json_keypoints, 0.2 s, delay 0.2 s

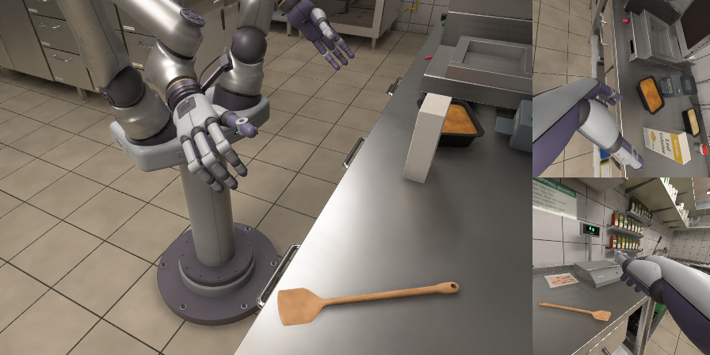R 600 -241 179, 66 19 -73, 67 -60 45, 0, tips 71 105 88, 27 98 126, 6 103 133, -16 97 127. L 385 217 203, 91 -11 -39, 18 -74 64, 106, tips 17 12 136, 28 -115 137, 5 -116 138, -18 -116 134. Camera 997 -509 549, -61 48 -63, 63 77 -2
{"right": {"points": [520.8, -264.4, 266.3, 593.0, -235.4, 174.3, 606.4, -247.4, 183.3], "thumb": [70.9, 105.2, 87.6], "index": [27.1, 98.0, 126.3], "middle": [5.5, 102.7, 133.1], "ring": [-16.0, 96.5, 127.1]}, "left": {"points": [275.1, 229.8, 249.3, 396.4, 170.0, 243.0, 373.3, 263.4, 162.3], "thumb": [16.5, 12.1, 135.8], "index": [28.4, -114.9, 137.3], "middle": [5.5, -115.6, 137.8], "ring": [-17.6, -116.1, 133.8]}}

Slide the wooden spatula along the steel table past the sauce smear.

{"right": {"points": [602.7, -218.6, 226.8, 667.9, -200.5, 127.2, 683.0, -208.7, 137.6], "thumb": [70.8, 105.4, 87.4], "index": [27.1, 97.8, 126.2], "middle": [5.5, 102.8, 132.8], "ring": [-15.7, 96.4, 127.1]}, "left": {"points": [275.1, 230.0, 249.3, 396.4, 170.1, 243.0, 373.3, 263.5, 162.2]}}
